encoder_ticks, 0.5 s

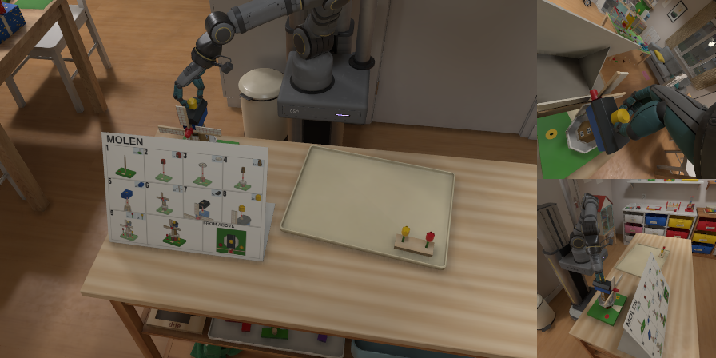R joints -41 31 -94 105 31 43 0, 407 -287 236, 0 1 -100, 48 -88 -1, 18, tips 13 26 104, 20 57 105, 5 55 104. Torso joints 498. Base. Camera 1363 127 1055, -65 -15 -75, -17 98 -5
1586,2397,974,3246,2402,2537,2052,18,13,26,104,20,57,105,5,55,104,498,0,0,2048

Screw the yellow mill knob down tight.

1780,2751,951,2970,2398,2970,2737,3,15,35,101,20,54,104,5,53,104,498,0,0,2048
